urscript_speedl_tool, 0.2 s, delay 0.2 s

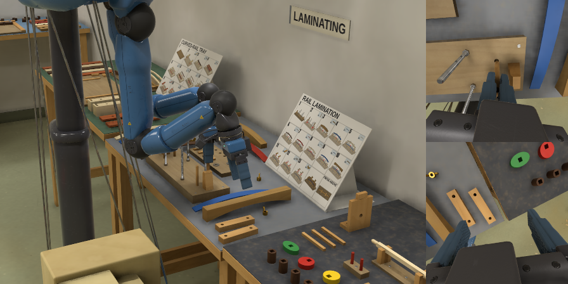R 86 737 1618, 24 96 -12, 22 -17 -96, 94. L -10 813 1951, 0 100 -1, 24 -1 -97, 8. Base. Camera 935, 0 36 93, 100 -1 0

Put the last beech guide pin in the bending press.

speedl(in_tool([0.000, 0.000, 0.000, 0.00, 0.00, 0.00]), a=5) # right
rq_move(0) # right
speedl(in_tool([0.002, 0.000, 0.053, 0.00, 0.00, 0.00]), a=5) # left
rq_move(254) # left
set_base([0.000, 0.000, 0.00])
